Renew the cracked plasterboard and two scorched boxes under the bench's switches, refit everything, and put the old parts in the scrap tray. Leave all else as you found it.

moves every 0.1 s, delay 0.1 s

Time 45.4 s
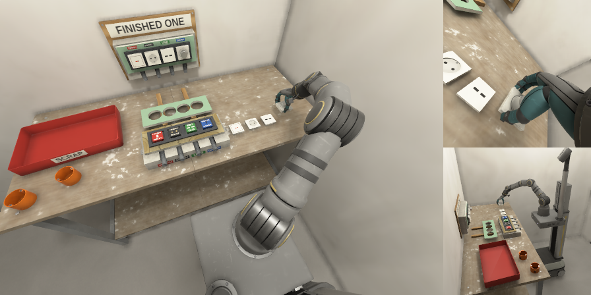C556 R572644405500600500466500594053t513507605i520573605m505573605e558569312

R503537501
R500529500
R499518500
hold
hold
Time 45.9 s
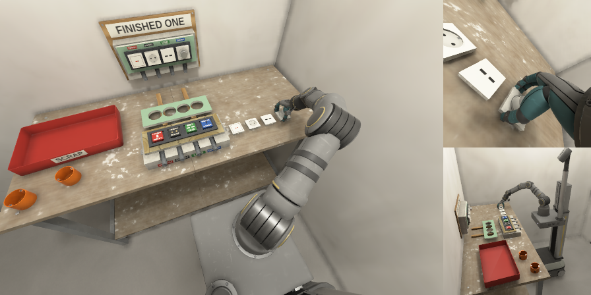C556 R574657406500600500466500594053t513507605i520573605m505573605e563577315

Rt500531494i499483499
hold
Rt500524496i499487499m500488498
Rt501508500i500496500m500496500
Rt501500500i500501500m500501500
Rt501499500i500501500m500501500
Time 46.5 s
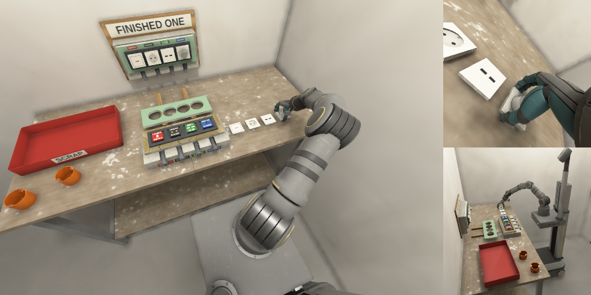C556 R574657406500600500466500594055t512506605i520573605m506573605e563577315

Rt501499500i500502500m500502500
Rt501498500i500502500m500502500
Rt501494500i500506500m500505500
Rt500490499i500510500m500510500
Rt500487499i500512499m500513500
Rt500489499
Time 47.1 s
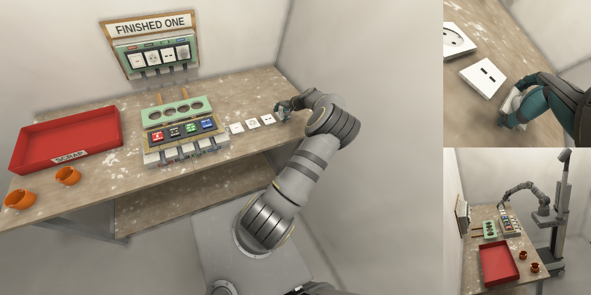C556 R574658406500600500466500594069t513499604i520581606m506580605e563577315

Rt500494499
hold
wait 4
R500497501
R500484500
R498467500
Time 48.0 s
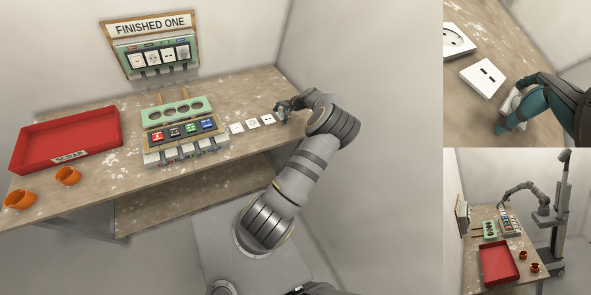C556 R574657406500600500466500594081t513489603i520589604m506590605e563577315

R493451498
R486442497
R475442493
R464447490
R452459486
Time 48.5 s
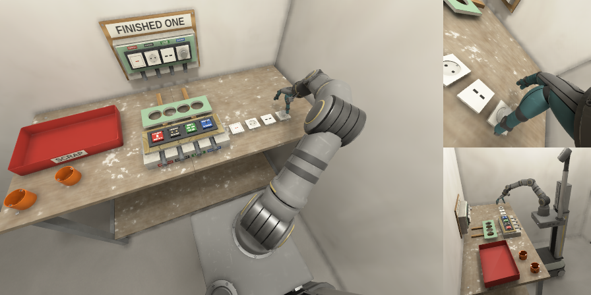C556 R569637404500600500466500594081t513489603i520589604m506590605e557568311

R444470484
R439482483
R437490482
R436496483
R435499484
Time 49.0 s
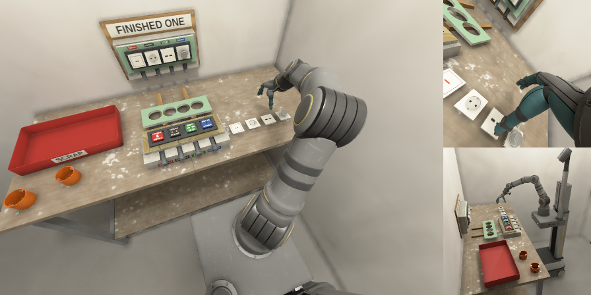C556 R545626397500600501466500594081t513489603i520589604m506590605e545555301

R434500486
R434500487
R433500489
R433500490
R433500491
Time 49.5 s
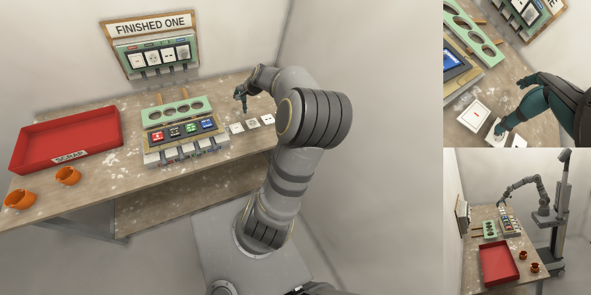C556 R517626392500600500466500594081t513489603i520589604m506590605e534550296

R434499490
R434499487
R435500483
R437500479
R438500475
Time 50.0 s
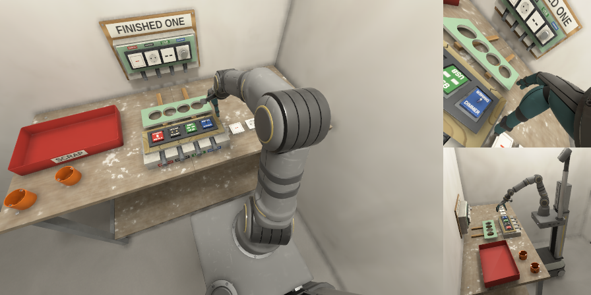C556 R489626386501600500466500594081t513489603i520589604m506590605e526549294

R440499471
R442500468
R447506468
R454512471
R468519480499500501500
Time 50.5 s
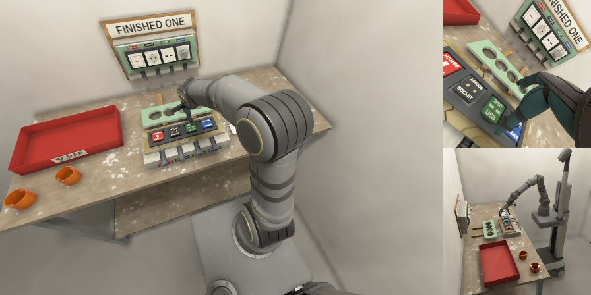C556 R465627374501600500466500594081t513489603i520589604m506590605e519549291

R483522490
R495517497
hold
hold
hold
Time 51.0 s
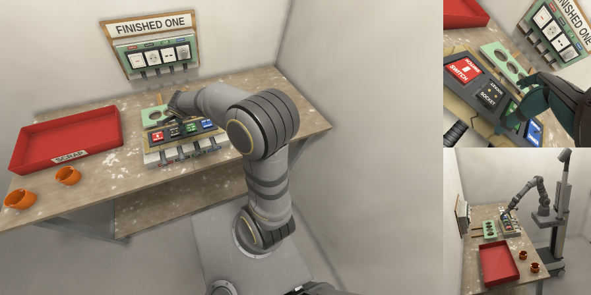C556 R459634370500600500466500594081t513489603i520589604m506590605e515550293

hold
R500500501
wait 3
R501510500
R500520500
R500527500
R500524500
